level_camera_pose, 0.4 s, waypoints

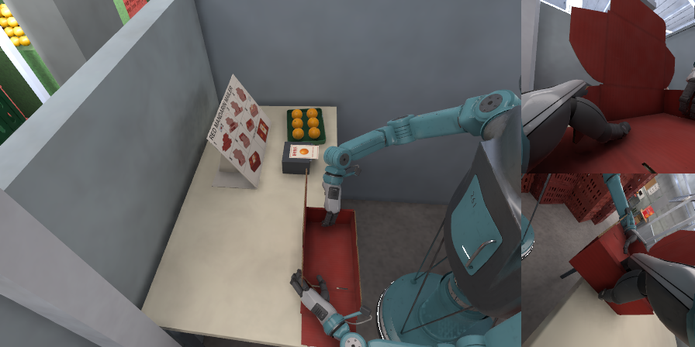R 142 928 613, -20 98 2, -13 -1 -99, 12, tips 15 41 125, 21 68 124, 4 69 123. L 56 935 397, -9 45 89, 82 54 -19, 49, tips 31 -19 123, 21 -84 125, 4 -82 125. Base. Camera 952, -7 74 67, 100 10 0
R536732403480598502487499401012t500500500i500500500m500500500 L514734349491545589582554481049t500500500i500500500m500500500 B500500500

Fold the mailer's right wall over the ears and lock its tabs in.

R536731401486599508487506401061t501468497i500520501m500519501 L513729348500554584593530480059t484511502i501499500m500496500
